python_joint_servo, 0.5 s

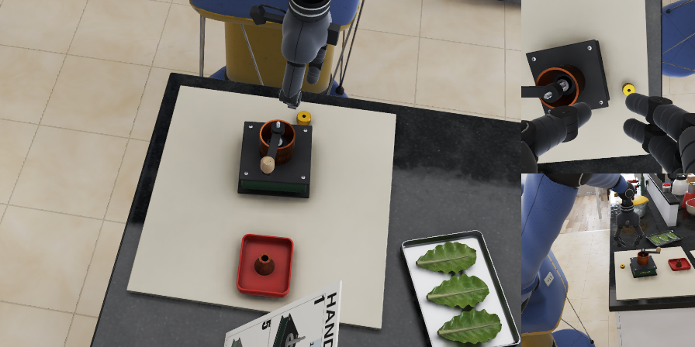R joints 145 12 -110 114 -60 45 25, 552 98 165, 1 -1 -100, -99 17 -1, 35, tips 0 -30 176, 15 28 178, -15 28 178. Torso joints 483. Camera 1299 131 1122, -51 -6 -86, -15 99 2
arm.servo_j([2.527, 0.202, -1.920, 1.993, -1.045, 0.784, 0.431])
arm.gripper.move(0.035)
arm.move_thumb(0.000, -0.030, 0.176)
arm.move_index(0.015, 0.028, 0.178)
arm.move_middle(-0.015, 0.028, 0.178)
torso.move(0.483)

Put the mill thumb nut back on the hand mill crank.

arm.servo_j([2.519, 0.157, -1.971, 2.103, -0.875, 0.687, -0.306])
